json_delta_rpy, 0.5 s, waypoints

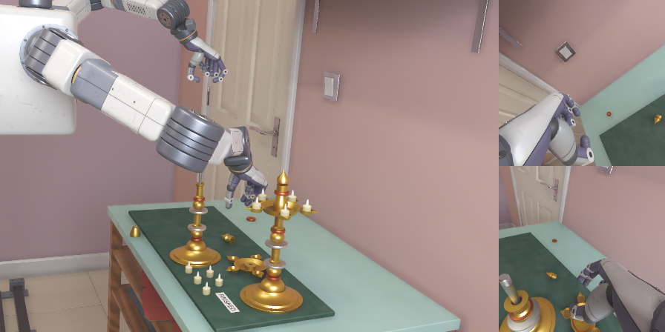R 525 -128 978, -9 29 -95, 93 38 3, 43, tips 15 18 125, 23 77 125, 6 75 125, -10 41 66, -21 39 60. L 540 200 1233, 0 0 -100, -100 0 0, 24, tips 16 -20 107, 16 -74 107, 6 -43 74, -10 -40 66, -22 -40 59. Base. Camera -83 -1474 1440, 41 88 -24, 91 -40 8

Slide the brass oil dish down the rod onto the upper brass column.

{"right": {"position": {"x": 27.7, "y": -22.5, "z": -30.6}, "rotation": {"roll": -9.9, "pitch": -3.2, "yaw": -18.7}, "grip": 0.12, "thumb": {"thumb_x": 2.0, "thumb_y": 26.5, "thumb_z": -6.2}, "index": {"index_x": -1.0, "index_y": -15.5, "index_z": -2.0}, "middle": {"middle_x": 0.0, "middle_y": -14.1, "middle_z": -3.2}, "ring": {"ring_x": 0.0, "ring_y": -0.7, "ring_z": -3.1}, "little": {"little_x": -0.2, "little_y": 0.7, "little_z": -2.2}}, "left": {"position": {"x": 0.1, "y": -0.1, "z": 0.1}, "thumb": {"thumb_x": 0.0, "thumb_y": 0.1, "thumb_z": 0.0}, "index": {"index_x": -0.2, "index_y": 0.2, "index_z": -0.1}, "middle": {"middle_x": 0.0, "middle_y": 0.0, "middle_z": 0.1}, "ring": {"ring_x": -0.1, "ring_y": -0.5, "ring_z": -0.5}, "little": {"little_x": 0.1, "little_y": -0.1, "little_z": -0.2}}}
